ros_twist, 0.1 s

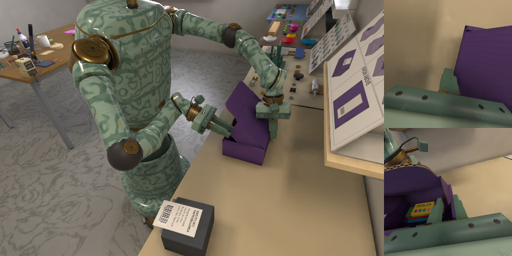R 502 -109 859, 94 1 -33, 1 -100 0, 25. L 648 -17 811, 20 -21 -96, -98 1 -20, 0. Base. Camera 668 -688 1360, -37 69 -63, 90 42 -7

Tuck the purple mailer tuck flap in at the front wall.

right_twist: {linear: {x: -0.038, y: -0.080, z: 0.030}, angular: {x: 0.00, y: 0.00, z: 0.00}}
right_gripper: {position: 0.025}
left_twist: {linear: {x: 0.000, y: 0.000, z: 0.000}, angular: {x: 0.00, y: 0.00, z: 0.00}}
left_gripper: {position: 0.000}
cmd_vel: {linear: {x: 0.000, y: 0.000}, angular: {z: 0.00}}
